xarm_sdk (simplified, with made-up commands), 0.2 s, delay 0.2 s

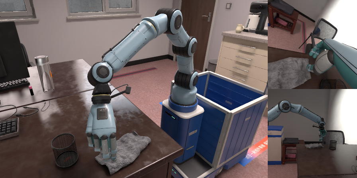R 943 329 87, 0 0 -100, 39 92 0, 36, tips 17 29 148, 28 83 149, 7 83 149, -12 48 78, -26 46 71. Camera 1109 771 558, -46 -77 -45, -86 51 0
arm.set_servo_cartesian([942.6, 329.5, 87.2, 179.8, -0.1, 157.0])
arm.set_gripper_position(267)
arm.move_thumb(17.4, 29.1, 147.8)
arm.move_index(28.3, 82.7, 149.3)
arm.move_middle(7.0, 82.8, 149.1)
arm.move_ring(-11.9, 47.8, 78.4)
arm.move_little(-25.7, 46.4, 71.2)

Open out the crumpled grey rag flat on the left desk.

arm.set_servo_cartesian([923.6, 313.4, 101.0, 180.1, -0.1, 137.6])
arm.set_gripper_position(269)
arm.move_thumb(17.6, 29.2, 147.8)
arm.move_index(28.3, 82.2, 149.3)
arm.move_middle(7.5, 82.4, 149.0)
arm.move_ring(-11.9, 47.9, 78.3)
arm.move_little(-25.4, 46.4, 71.2)
